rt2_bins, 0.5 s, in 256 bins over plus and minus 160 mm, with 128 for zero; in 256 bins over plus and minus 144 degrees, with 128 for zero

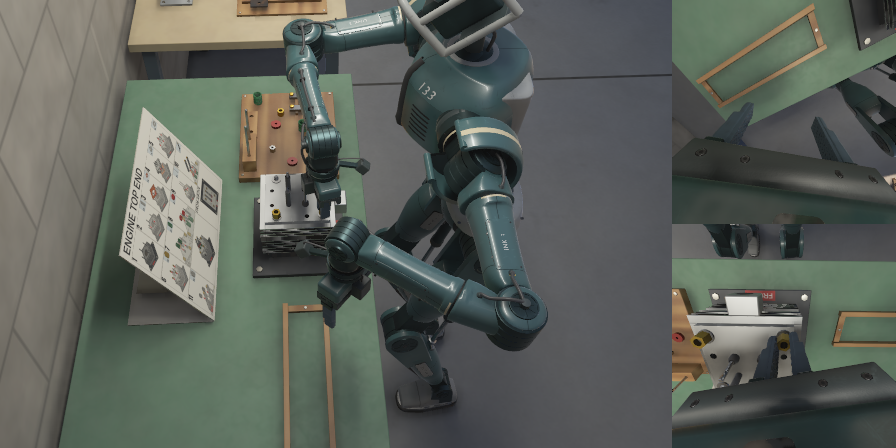R 328 107 150, 0 0 -100, -24 97 0, 16. L 300 396 212, 0 -1 -100, -66 -75 1, 82. Base. Camera 367 1119 1382, -4 -62 -79, -100 6 1

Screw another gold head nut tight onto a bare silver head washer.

0 128 128 128 128 128 72 233 128 128 128 128 128 128 65 128 128 128
